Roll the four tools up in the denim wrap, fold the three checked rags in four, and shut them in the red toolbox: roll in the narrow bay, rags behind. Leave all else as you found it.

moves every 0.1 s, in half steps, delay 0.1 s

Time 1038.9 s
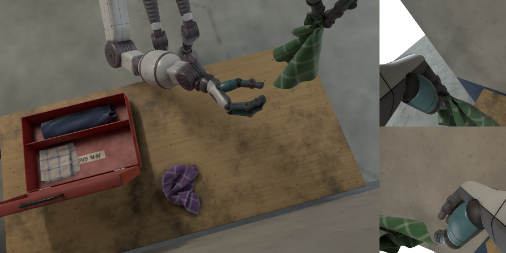C573 R549701343595469504504499400026t522535654i530581655m506581654e417777425 L574633355520598494406521528000t521453654i530436655m507438655e579633462

hold
hold
L501498503
hold
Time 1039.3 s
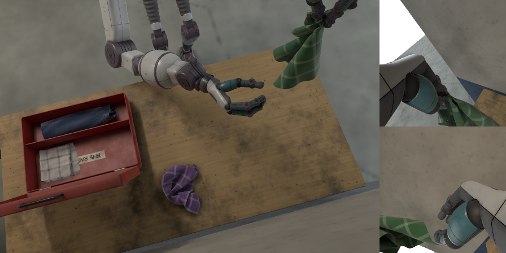C573 R550701343595469504504499400026t522535654i530581655m506581654e417777425 L574633355520598494406521528000t521453654i530436655m507438655e579633462

hold
hold
hold
hold
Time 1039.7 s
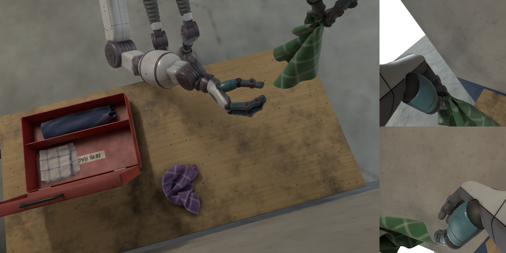C573 R550701343595469504504499400026t522535654i530581655m506581654e417777425 L574632355520598494406521528000t521453654i530436655m507438655e579633462

hold
hold
hold
hold
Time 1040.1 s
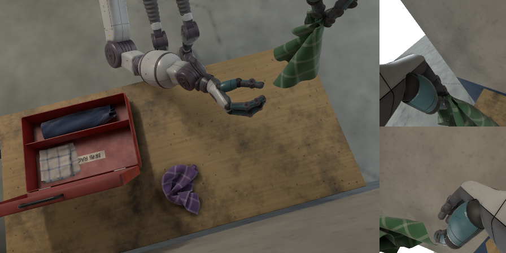C573 R550701343595469504504499400026t522535654i530581655m506581654e417777425 L574632355520598494406521528000t521453654i530436655m507438655e579633462

hold
hold
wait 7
R503500502
R508498506
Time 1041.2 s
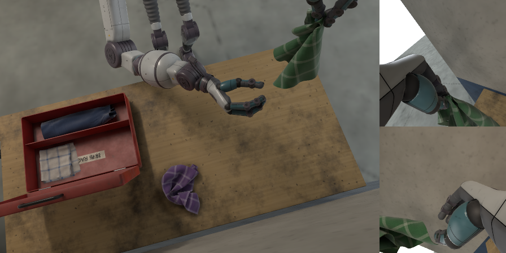C573 R549701343595469504504499400026t522535654i530581655m506581654e417777425 L574632355520598494406521528000t521453654i530436655m507438655e579633462

R515496510
R521492515
R529490515
R533490516
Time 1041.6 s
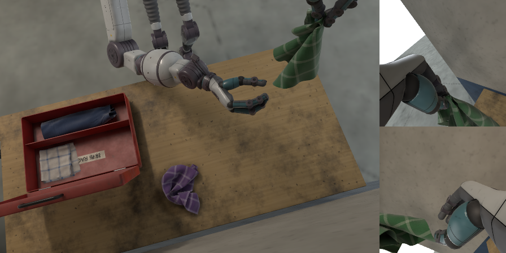C573 R552700345595469504504499400026t522535654i530581655m506581654e420777426 L574632355520598494406521528000t521453654i530436655m507438655e579633462

R536488511e534496499
R539488507
R535488502
R530492502
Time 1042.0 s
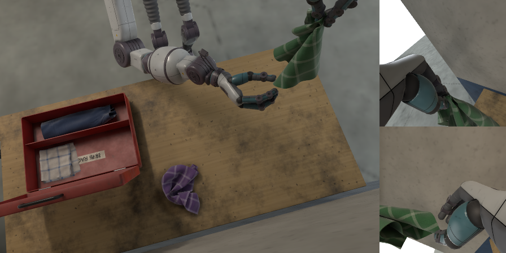C573 R559697347595469504504499400026t522535654i530581655m506581654e427777426 L574632355520598494406521528000t521453654i530436655m507438655e579633462

R522494500
R514494500
hold
hold
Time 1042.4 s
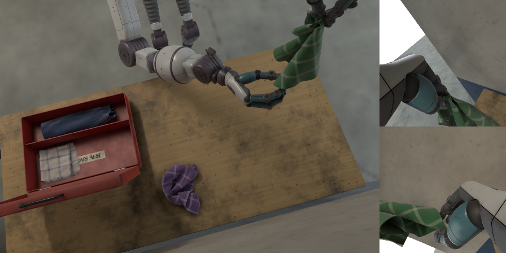C573 R564696347595469504504499400026t522535654i530581655m506581654e432776426 L574633355520598494406521528000t521453654i530436655m507438655e579633462

hold
hold
Rt500502500i500498500m500498500
Rt500506500i500494500m500495500
hold
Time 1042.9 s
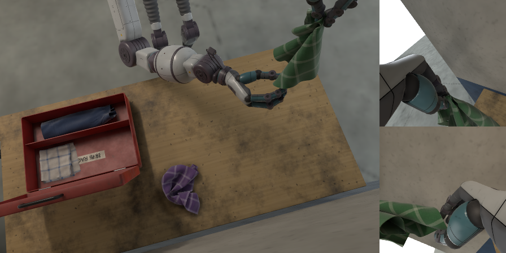C573 R564696347595469504504499400024t522536654i530580655m506580654e433776426 L574632355520598494406521528000t521453654i530436655m507438655e579633462

Rt499506500i500494500m500495500
Rt499505500i500494500m500495500
Rt500505500i500494500m500495500
Rt500506500i500494500m500495500
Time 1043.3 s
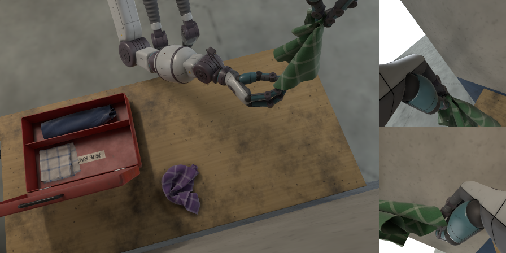C573 R564696347595469504504499400010t521543654i530573655m506574654e433776426 L574632355520598494406521528000t521453654i530436655m507438655e579633462

Rt500506500i500494500m500495500
Rt500506500i500493500m500495500
Rt500506499i500493499m500495500
Rt500507499i500493498m500495500
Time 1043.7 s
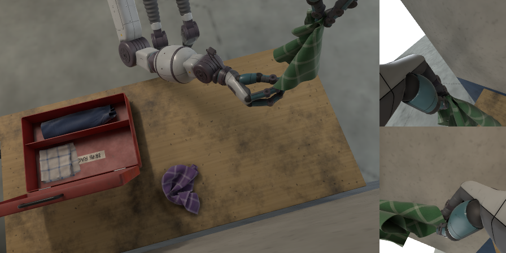C573 R564696347595469504504499400000t521548654i530566656m506567655e433776426 L574632355520598494406521528000t521453654i530436655m507438655e579633462

Rt500505499i500495499m500495500
Rt500503499m500494500
Rt502515495i499488496m500496498
Rt503527489i498481492m501493495
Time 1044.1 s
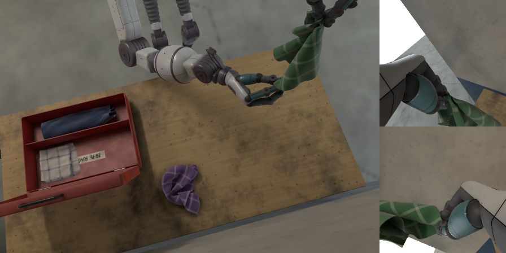C573 R564696347595469504504499400000t521548654i530565656m506563656e433776426 L574632355520598494406521528000t521453654i530436655m507438655e579633462

Rt504537484i498475489m501491494
hold
hold
hold
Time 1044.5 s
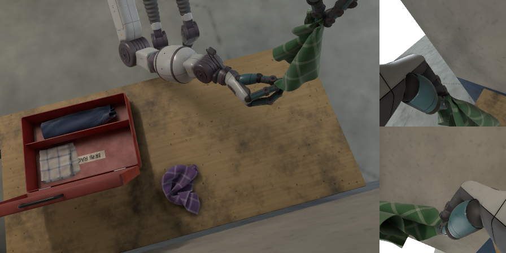C573 R564696347595469504504499400000t521551654i530564655m506563654e433776426 L574632355520598494406521528000t521453654i530436655m507438655e579633462

hold
hold
hold
hold
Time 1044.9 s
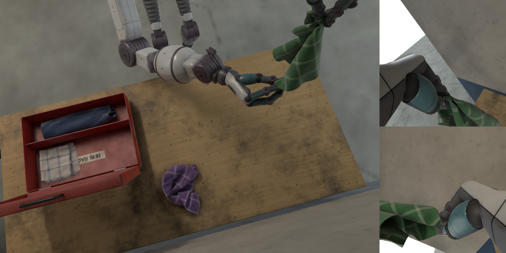C573 R564696347595469504504499400000t521551654i530564655m506563654e433776426 L574632355520598494406521528000t521453654i530436655m507438655e579633462

hold
hold
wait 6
R496498499501500503500 L500502500
R491492499500498507500 L503504499499504502500
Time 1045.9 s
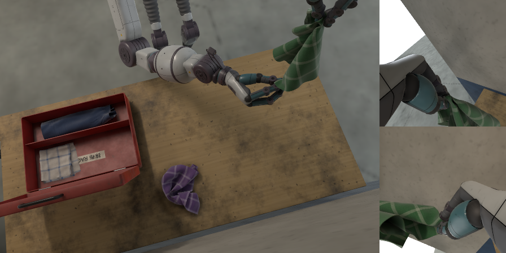C573 R564696347595469504504499400000t521551654i530564655m506563654e433776426 L574632355520598494406521528000t521453654i530436655m507438655e579633462

R482482495499498516500 L504508501499508502500
R476474493499498523500 L508512503496510502500
R468468493498498530500 L509516504496512502500
R465466491499496533500 L512518504495516504500m500510494
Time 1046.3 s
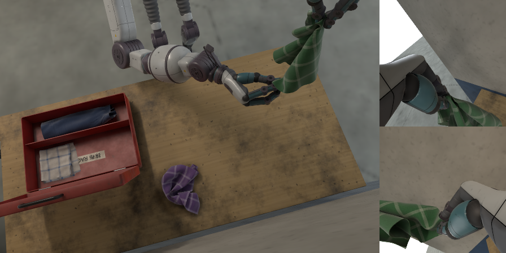C573 R561693346597478505505499400000t521551654i530564655m506563654e425770419 L575634355519598492407521532000t521453654i530436655m507438655e582635463

R464462489499496536500e416392428 L512520504497516505500
R464464489498496538500e422386434 L511520505497516505500
R464462489497496537500e434388445 L511520505498516503500e536514525
R464464489497496537500e444392454 L511520505495516504500
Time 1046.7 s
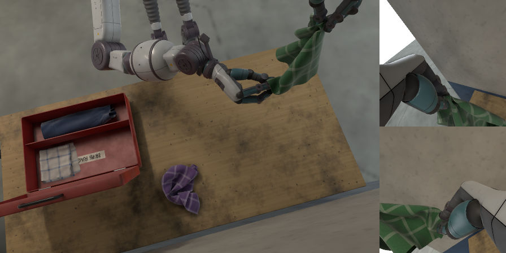C573 R555688345600502507507500400000t521551654i530564655m506562654e410751406 L577638356516598487411520541000t520453654i530436655m505439654e590639467

R465460491497496537500 L511520502495516504500
R467458492497496537500 L509524501497516505500
R468456493495494535500 L507526500497518505500
R467454492492494536500 L506528499495518507500
